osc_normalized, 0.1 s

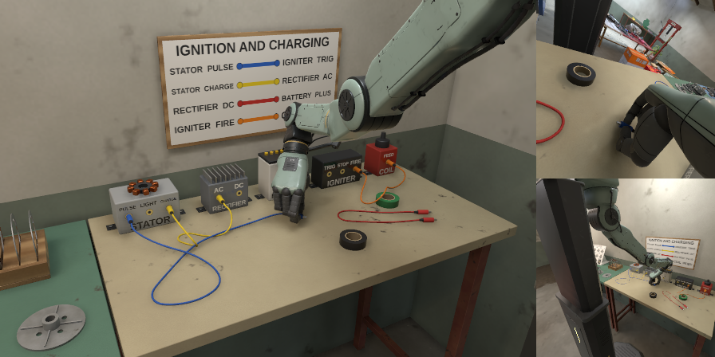R 575 -38 5, -6 -1 -100, -68 74 4, 0, tips 23 43 127, 25 66 130, 8 54 76, -13 51 67. Base. Camera -225 502 562, 79 -45 -42, -49 -87 1

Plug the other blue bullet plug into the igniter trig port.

[0.002, -0.007, 0.017, -0.012, -0.039, -0.027, 1.00, 0.000, 0.000, 0.000, 0.000, 0.000, 0.000, 0.000, 0.000, 0.000, 0.000, 0.000, 0.000, 0.000, 0.000, 0.000]
